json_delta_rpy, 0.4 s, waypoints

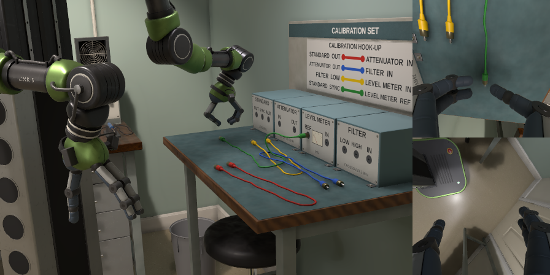R 216 -231 928, 22 -2 -97, 97 -9 23, 126, tips 0 -75 146, 12 74 147, -12 74 147. L 152 615 902, 0 11 -99, -78 -62 -7, 26, tips 0 22 130, 12 -21 131, -12 -21 131. Base. Camera 707 -903 1257, -37 90 -24, 93 37 -5

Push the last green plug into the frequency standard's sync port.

{"right": {"position": {"x": 0.0, "y": 0.1, "z": 0.0}, "index": {"index_x": 0.0, "index_y": -0.1, "index_z": 0.0}, "middle": {"middle_x": 0.0, "middle_y": -0.1, "middle_z": 0.0}}, "left": {"position": {"x": -13.7, "y": 7.5, "z": -11.7}, "rotation": {"roll": -1.3, "pitch": 0.7, "yaw": 6.9}, "thumb": {"thumb_x": 0.0, "thumb_y": -0.4, "thumb_z": 0.1}, "index": {"index_x": 0.0, "index_y": -0.1, "index_z": -0.4}, "middle": {"middle_x": 0.0, "middle_y": 0.5, "middle_z": 0.2}}, "base": {"forward": 0.1, "left": 0.1, "turn_left": 0.0}}
